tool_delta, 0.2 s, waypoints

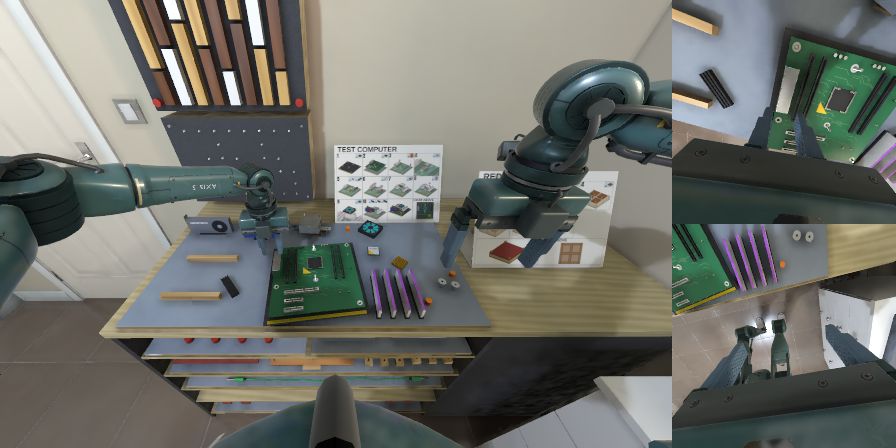R 227 246 233, 0 100 0, 100 0 0, 110. L -173 428 438, 0 100 0, 99 0 12, 30. Base. Head 0 38. Camera 554, 0 61 79, 100 0 0

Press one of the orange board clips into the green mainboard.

R500500500 L500500500 B500500500
